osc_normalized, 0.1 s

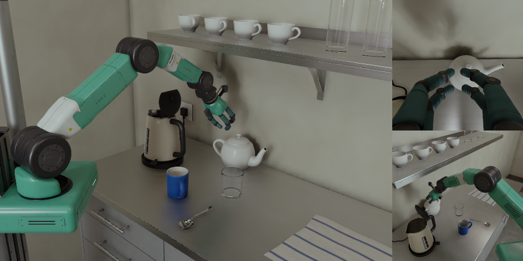R 591 539 197, 43 43 -80, 72 -70 1, 10, tips 18 -13 147, 18 13 147, -18 15 147, -18 -15 147. Camera 440 -973 736, 2 94 -35, 100 -2 1

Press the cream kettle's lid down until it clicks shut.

[-0.121, -0.010, 0.070, -0.022, 0.006, 0.027, 1.00, 0.000, 0.014, 0.000, 0.000, -0.012, 0.001, 0.000, -0.016, 0.000, 0.000, 0.016, 0.000]
